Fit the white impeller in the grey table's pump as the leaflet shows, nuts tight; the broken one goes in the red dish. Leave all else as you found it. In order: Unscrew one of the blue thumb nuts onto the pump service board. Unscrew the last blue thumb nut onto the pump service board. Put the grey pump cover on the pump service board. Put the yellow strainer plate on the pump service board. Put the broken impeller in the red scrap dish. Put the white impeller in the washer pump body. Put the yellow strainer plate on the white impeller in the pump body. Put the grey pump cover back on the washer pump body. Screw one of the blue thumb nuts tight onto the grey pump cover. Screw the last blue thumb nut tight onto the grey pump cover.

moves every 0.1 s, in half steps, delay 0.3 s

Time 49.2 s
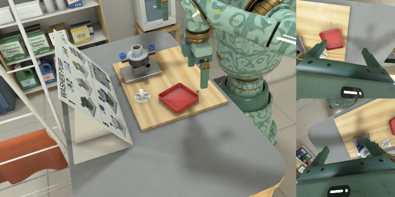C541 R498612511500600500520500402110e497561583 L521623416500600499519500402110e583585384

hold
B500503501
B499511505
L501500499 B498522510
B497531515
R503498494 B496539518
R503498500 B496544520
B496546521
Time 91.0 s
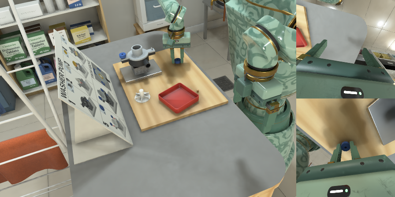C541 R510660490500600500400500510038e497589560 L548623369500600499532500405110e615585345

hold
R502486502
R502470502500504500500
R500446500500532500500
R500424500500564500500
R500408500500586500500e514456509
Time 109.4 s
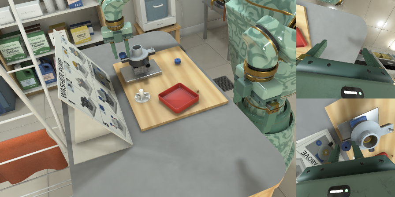C541 R454636474500600500600500500038e494584535 L548623369500600499532499405110e614585345

R500498500500572498500
R500498500500542498500
hold
hold
R502500502500498500462
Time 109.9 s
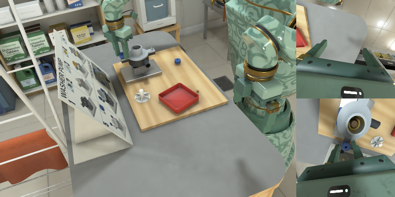C541 R454636474500600500575500434038e493586535 L548623369500600499532499405110e615585345

hold
hold
hold
R500500502500496502500
R500500502500472502500
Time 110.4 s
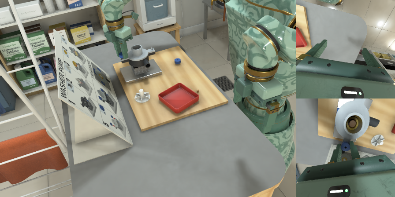C541 R454636474501600500575499433026e493586535 L548623369500600499532500405110e615585345

R500498502500444500500
R500498502500418500500
R500498502500402502500
R500498502500396502500
R500498502500394502500
R500498502498392502500
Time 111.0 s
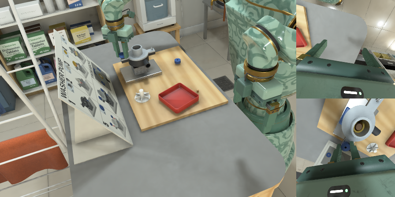C541 R454636474500600500597500474026e494585535 L548623369500600499532500405110e615585345

R500498502498394502500
R500498502498394502500
R500498502500394502500
R498498502498392502500
R498498502498392502500
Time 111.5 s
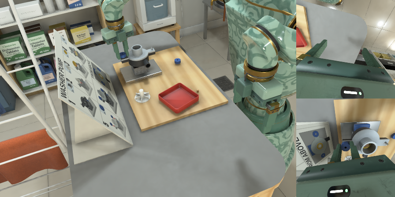C541 R455636474500600500575500566026e494582535 L548623369500600499532500405110e615585345

R498498500498394502500
R500498500498394502500
R500498500498394502500
R500498500498394500500
R500498500498394500500
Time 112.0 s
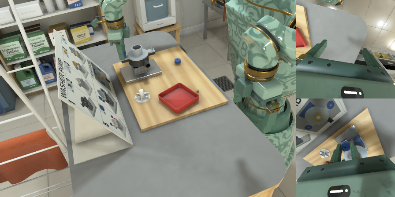C541 R455636474500600501486500599026e495580534 L548623369500600499531500405110e614585345

R500498500498394500500
R500498500498394500500
R500498500498394500500
R500498500498394500500
R500498500498394498500
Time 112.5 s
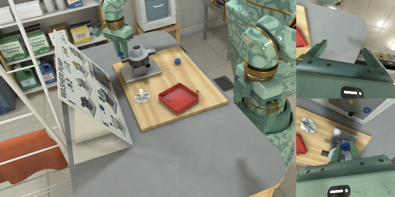C541 R454636474500600501410499543026e495578534 L548623369500600499531499405110e614585345

R500498500498394498500
R500498500498394500500
R500498500500394500500
R500498500500394500500
R500498500498394500500
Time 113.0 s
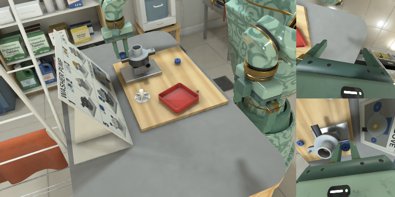C541 R454636474500600500415500448026e496577534 L548623369500600499532500405110e614585345

R500498500498396500500
R500498500498410500500
R500498500498428500500
R500498500498458500500
hold
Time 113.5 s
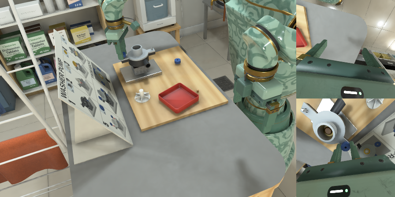C541 R454636474500600500495500400026e496576533 L548623369500600499532500405110e615585345

hold
hold
R500498500498502500512
hold
hold
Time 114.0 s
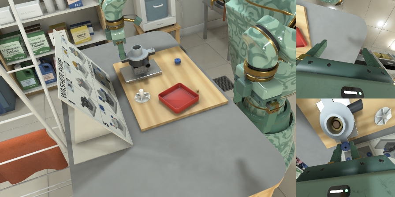C541 R454636474500600500520500402026e496576533 L548623369500600499532500405110e615585345

R502500502500500500500
R502498502500516500500
R502498500500546500500
R502498500500574500500
R502500500500594500500
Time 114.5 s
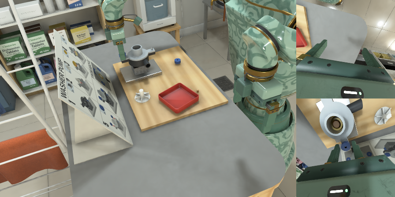C541 R454635475500600500515500401038e496576534 L548623369500600499532500405110e614585345

R502500500500606500500
R500500500500608500500
R500498502500608500500
R500498502500608500500
R502498500500608500500
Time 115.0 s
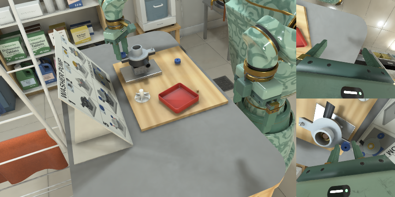C541 R454636474500600500435500424038e496577534 L548623369500600499532499405110e614585345

R502500500500608500500
R500500500502608500500
R500500502502608498500
R502498500500608500500
R502498500500608500500
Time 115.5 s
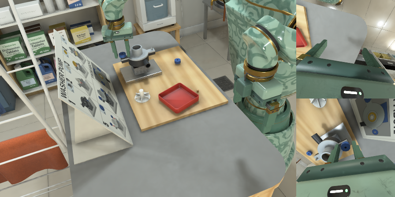C541 R454636474500600500401500514038e496578534 L548623369500600499532499405110e615585345

R502498500500608500500
R500500500502608500500
R500500500502606500500
R502498500500606500500
R502498502500608500500
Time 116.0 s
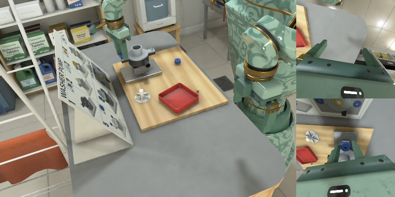C541 R454636474500600500459500591038e495579534 L548623369500600499532499405110e615585345

R502500502502608500500
R500500500502608500500
R500500500500608500500
R500498500500608500500
R502498500500608500500
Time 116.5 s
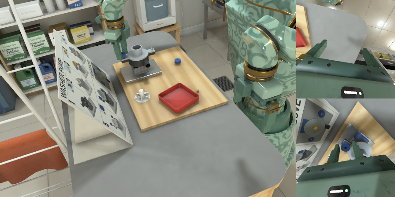C541 R454636474500600500555500584038e495581535 L548623369500600499532500405110e614585345

R502500500502600500500
R502500502500588498500
R500498502500562500500
R500498500500528500500
hold
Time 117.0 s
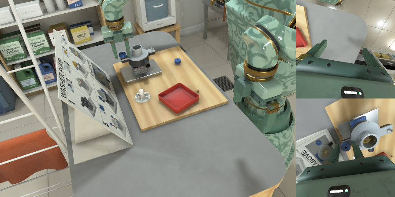C541 R454636474500600500600500505038e494583535 L548623369500600499532500405110e615585345

R502500500
R502500502500500500462
hold
hold
hold
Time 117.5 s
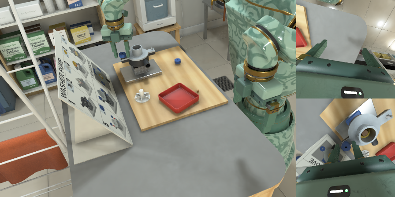C541 R454636474500600500600500492036e494584535 L548623369500600499532500405110e615585345

R500498500500482500500
R500498500500452500500
R500498500500426500500
R500498500500406502500
R500498500498396500500
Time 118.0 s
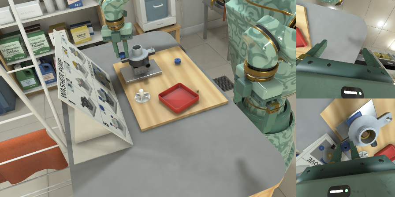C541 R454636474500600500600500508025e494583535 L548623369500600499532500405110e615585345

R500498500498392500500
R500498502498392502500
R500498500498392502500
R500498500498392500500
R500498500498392500500
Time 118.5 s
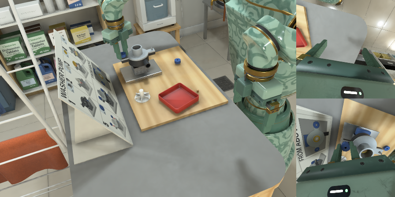C541 R454636474500600500552500586025e495581535 L548623369500600499532500405110e615585345

R500498500498392502500
R500498500498392502500
R500498500498392500500
R500498500498392500500
R500498500496392500500
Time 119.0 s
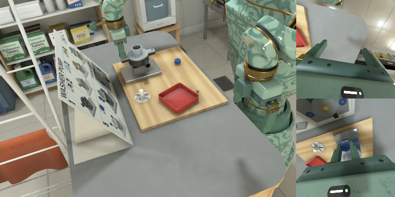C541 R454636474500600501455499590025e495579534 L548623369500600499532500405110e614585345

R500498500496392500500
R500498502496392500500
R500498502498392498500
R500498502498392498500
R500498500498392498500
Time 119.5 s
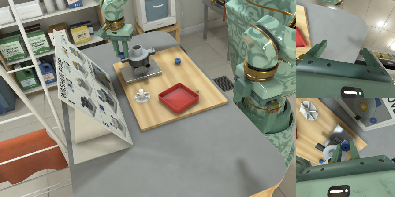C541 R454636474499600500400499510025e496578534 L548623369500600499532500405110e615585345

R500496502498394498500
R500496502498392498500
R500496502500392500500
R500496502500392500500
R500496502500400500500
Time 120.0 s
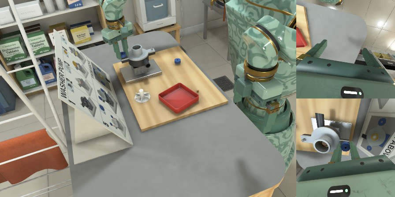C541 R454636474500600500438500421025e496577534 L548623369500600499532500405110e615585345

R500496502500414500500
R500496500500440500500
R500496500500472500500
R500496502500492500500
hold
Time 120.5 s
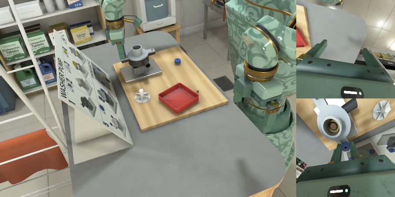C541 R454636474500600500516500401025e496576534 L548623369500600499532500405110e614585345

hold
R500496502500502500513
hold
hold
R502500500
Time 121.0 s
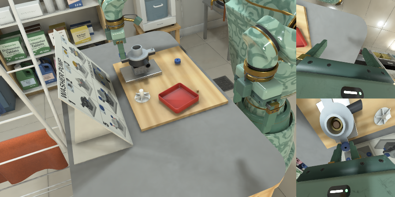C541 R454635475500600500520500402038e496576534 L548623369500600499532500405110e615585345

R502500500500516500500
R502500500500546500500
R502500500500574500500
R500500500502592500500
R500498500502600500500
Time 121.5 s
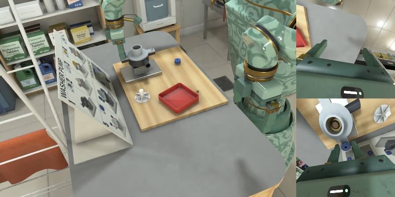C541 R454635475500600500504500400038e496576534 L548623369500600499532500405110e614585345

R502498500500604500500
R502500500500604500500
R500500502500604500500
R500498502500604500500
R502498500500604500500
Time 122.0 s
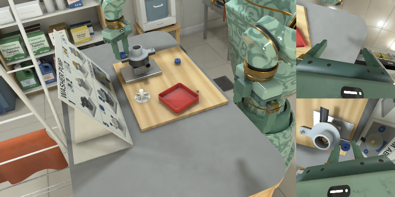C541 R454635474500600500423500436038e496577534 L548623369500600499532499405110e614585345

R502498500500604500500
R502498500502604500500
R500500502502604500500
R500500500500604500500
R500500500500604500500
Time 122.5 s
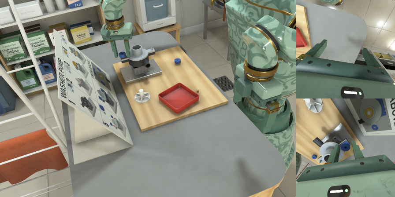C541 R454635474500600500404500528038e496578534 L548623369500600499532499405110e615585345

R502498500500604500500
R502498500502604500500
R502498502502604500500
R500500500500604500500
R500500500500604500500
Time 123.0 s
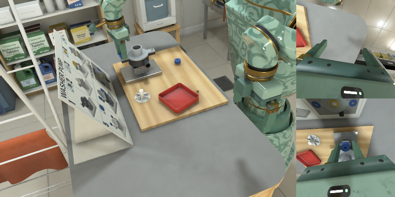C541 R454635474500600500469500595038e495579534 L548623369500600499532499405110e614585345

R502500500500604500500
R502498500502604500500
R502498502502598500500
R502498500500586500500
R500500500500560500500
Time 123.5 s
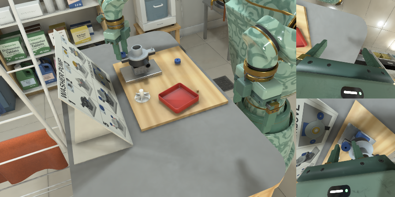C541 R454635474500600500561500579038e495581535 L548623369500600499532499405110e614585345

R500500502500528500500
hold
hold
R502498500500498500462
hold
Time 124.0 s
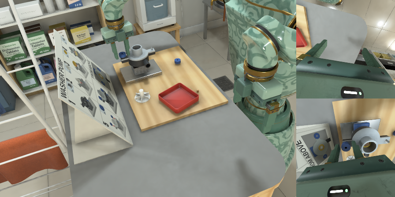C541 R454635475500600500590500544038e494582535 L548623369500600499532500405110e614585345

hold
hold
R500498500500482500500
R500498500500450500500
R500498500500420500500
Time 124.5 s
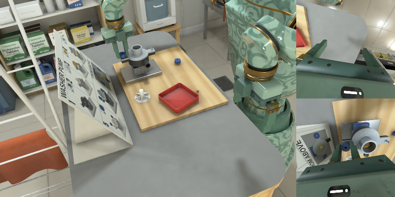C541 R454635475500600500589500545026e494582535 L548623369500600499532499405110e614585345

R500498500500402500500
R500498500498394500500
R502498500498390500500
R502496500500390500500
R502496500498390500500
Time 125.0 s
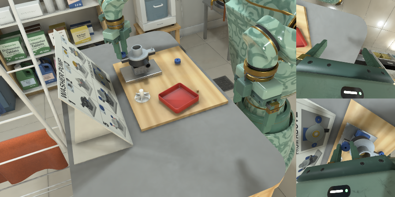C541 R454635474500600500536500593026e495580535 L548623369500600499532500405110e615585345

R502496502498390500500
R502496502498390500500
R502496502498390500500
R502496502498390500500
R502494502498390500500
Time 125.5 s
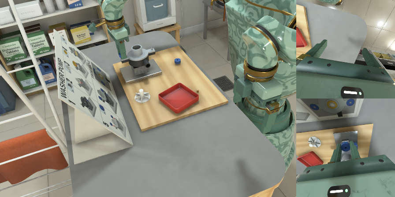C541 R454635474500600500439500579026e495578534 L548623369500600499532500405110e615585345

R500494502498390500500
R500494502498390500500
R500494502498390500500
R500494502500390500500
R500494502500390500500
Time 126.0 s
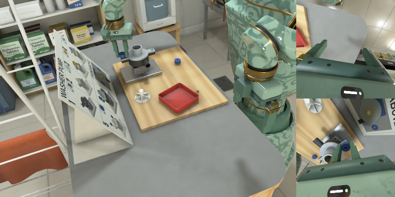C541 R454635474500600500401500489026e496577534 L548623369500600499532500405110e615585345

R500492502498390500500
R500492502498390500500
R500492502500396500500
R500498502500408500500
R500500502500434500500
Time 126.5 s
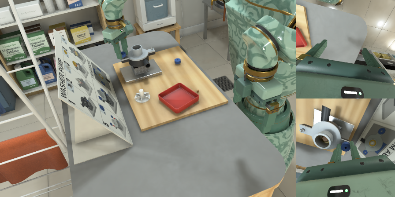C541 R454635474500600500458500409026e496576534 L548623369500600499531500405110e614585345

R500498502500468500500
hold
hold
hold
R500486500
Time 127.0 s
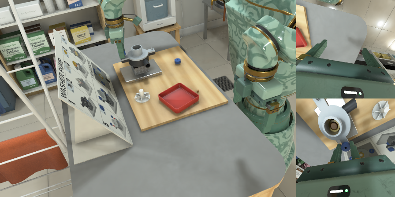C541 R454634475500600500506500400026e496575534 L548623369500600499532500405110e614585345

R502472502500502502500
R508454506500508502500
R520444513500512500500
R541452526500516500500
R563472540500518498500
R578488551500520498500
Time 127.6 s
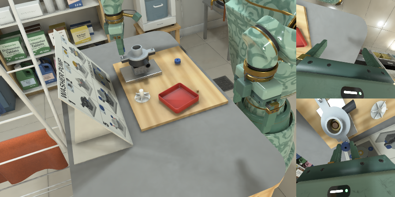C541 R455627475499600500502500400026e498571535 L548623369500600499532500405110e614585345

R588496557500520498500
R592498560502520498500
R594500560502520498500
R592506558500522498500
R590514557500522498500
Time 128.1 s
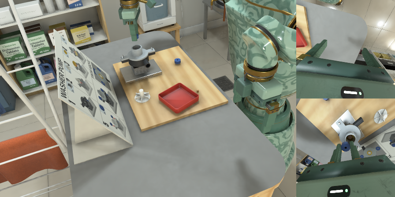C541 R474622487499600499485499401026e503566557 L548623369500600500532500405110e615585345

R578534551502522498500
R565556540502524498500
R541582526500524498500
R521596515500524498500
R510602506500522498500
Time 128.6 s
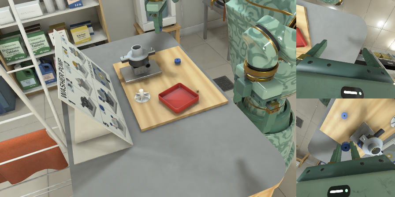C541 R496627502499600500466499406026e509571574 L548623370500600499532500405110e615585345

R504598502500518500500
R502578500500514502500
R502558500498510500500
R500538500498506500500
R500524502500502500512
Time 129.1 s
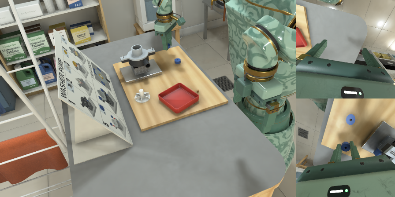C541 R501653504500600501448501415026e504584575 L548623369500600499532500405110e615585345

hold
R500506500
hold
hold
hold
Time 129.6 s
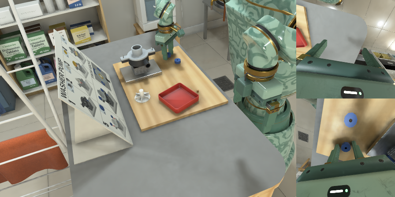C541 R501660504500600500445500417038e503587575 L548623370500600499531499405110e614585345

R500490500
R500474500
R502448500500506500500
R502426500500514500500
R502408500500520500500
R500400500500522500500e520450505
R490402492500526500500
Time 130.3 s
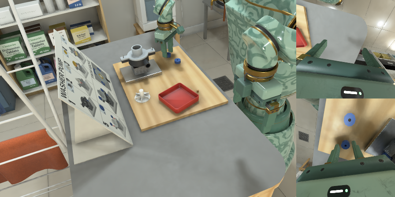C541 R501653504500600500442500418038e505583576 L548623369500600499532499405110e614585345

R479408481500528500506
R459426468502530498500
R444446456502530498505
R430470443500528500500
R422488439500526502505
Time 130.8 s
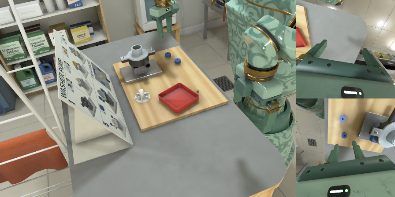C541 R497627502500600499425499434044e508571572 L548623369500600499532499405110e614585345

R420498439500524502500
R422502439500522502503
R436510450498520502500
R453518464498518502500
R473522481500514502500
